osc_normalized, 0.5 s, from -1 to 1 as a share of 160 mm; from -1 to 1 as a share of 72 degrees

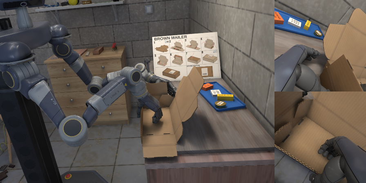R 523 -83 863, -29 15 -94, 95 10 -28, 54, tips 16 11 125, 21 80 125, 4 80 123, -12 77 120, -28 82 109. L 621 70 896, 7 -92 -38, -99 -11 9, 96, tips 15 13 123, 21 -105 124, 4 -106 125, -13 -107 122, -28 -103 103. Base. Camera 571 -968 1390, -8 91 -41, 99 5 -9

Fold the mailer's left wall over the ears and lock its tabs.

[-0.001, 0.003, 0.019, -0.002, 0.053, 0.005, -0.28, -0.002, -0.017, 0.000, 0.000, 0.009, 0.001, 0.000, 0.000, 0.000, 0.000, 0.000, 0.000, 0.000, 0.000, 0.000, 0.262, -0.112, 0.017, -0.159, 0.004, -0.197, -1.00, -0.003, -0.007, 0.004, 0.000, 0.000, 0.000, 0.000, 0.000, 0.000, 0.000, 0.000, 0.000, 0.000, 0.000, 0.000, 0.000, 0.000, 0.000]
